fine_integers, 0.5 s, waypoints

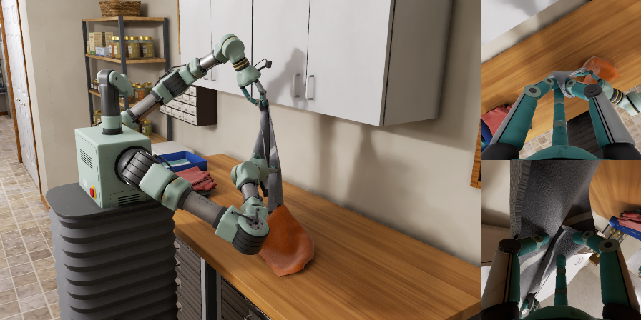R 560 -118 260, 77 61 -18, -62 78 0, 43, tips 0 -29 146, 25 14 147, -25 15 146. L 588 -63 500, 45 -21 -87, -5 -98 21, 0, tips 0 9 148, 7 -4 148, -3 -6 147. Base. Camera -417 -1452 765, 53 80 -28, 84 -55 1
56043,-11777,26005,-5842,16763,4921,4253,0,-2921,14635,2548,1438,14671,-2524,1492,14647,58780,-6303,50005,28383,32,6885,0,0,931,14804,660,-413,14836,-333,-594,14742,0,0,0

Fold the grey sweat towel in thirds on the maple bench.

58782,-10138,25622,-5837,16752,4911,4300,0,-2935,14632,2579,1443,14667,-2553,1520,14642,58762,-6315,50066,28381,25,6897,3079,0,-1653,13230,-2405,1351,12356,2255,1353,12390,4,8,3
